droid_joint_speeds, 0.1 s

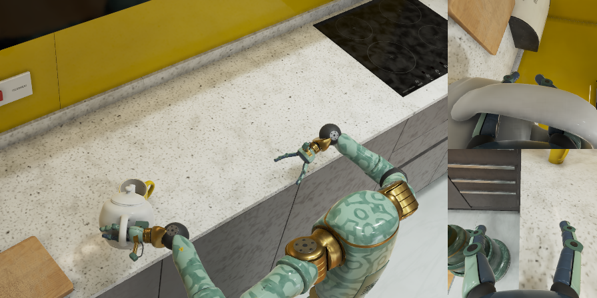R joints 33 48 -21 116 108 -73 37, 355 -85 73, 2 90 -44, 100 3 9, 83, tips 0 -50 96, 0 49 97. L joints 73 103 -66 116 23 -59 -94, 382 523 190, 70 67 -25, 12 24 96, 18, tips 0 21 98, 0 -8 102. Torso joints 361. Camera -400 984 1508, 47 -49 -73, -61 -78 12

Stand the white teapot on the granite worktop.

[0.00, 0.00, 0.00, 0.00, 0.00, 0.00, 0.00, 0.00, 0.000, 0.000, 0.000, 0.000, 0.000, 0.000, 0.00, 0.08, -0.25, 0.00, -0.27, 0.26, 0.61, 0.19, 0.000, 0.000, 0.000, 0.000, 0.000, 0.000, 0.000]
